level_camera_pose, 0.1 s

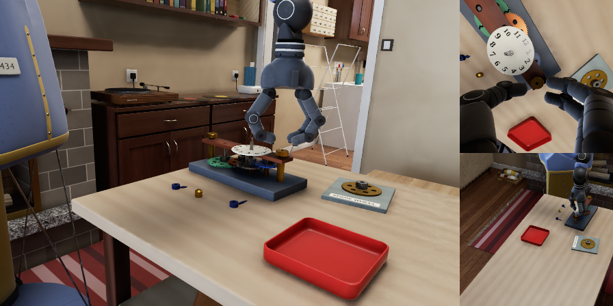R 120 165 728, 0 100 0, 99 0 15, 30, tips 0 -27 158, 15 26 160, -15 25 160. Camera 278, 1 26 97, 100 -4 0
R530541432500600500599500515030t500500500i500500500m500500500

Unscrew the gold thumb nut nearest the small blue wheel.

R530543433500600500599500516030
